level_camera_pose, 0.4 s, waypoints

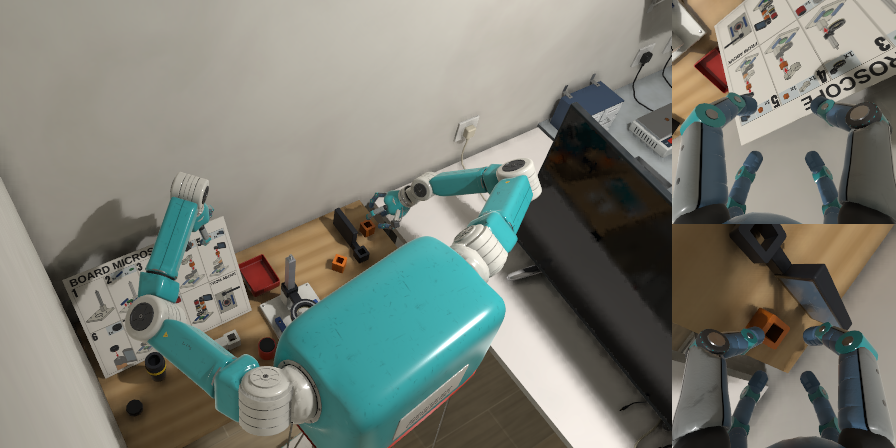R 244 1567 1256, -55 83 13, -40 -40 82, 52, tips 0 -33 123, 32 0 123, 0 33 123, -32 0 123. L -252 1327 993, -10 97 24, -70 10 -70, 67, tips 0 40 123, 40 0 123, 0 -40 123, -40 0 123. Base. Camera 2414, 6 79 61, 100 -8 0
R561892564445583513460460582052t500500500i500500500m500500500r500500500 L437832498490597524430510430067t500500500i500500500m500500500r500500500 B500500500

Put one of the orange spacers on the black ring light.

R556907565445583513459460582052
